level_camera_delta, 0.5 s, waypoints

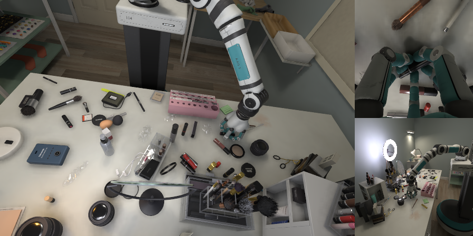R 347 647 414, -1 100 0, -6 0 -100, 24, tips 0 -15 143, 16 -10 143, 12 18 145, -12 19 145, -15 -9 144. Base. Camera 661, 12 80 59, 99 -14 0

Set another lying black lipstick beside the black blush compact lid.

R500500500500500500530t500482504i519500504m509511502r491510502l481499503 B500500500
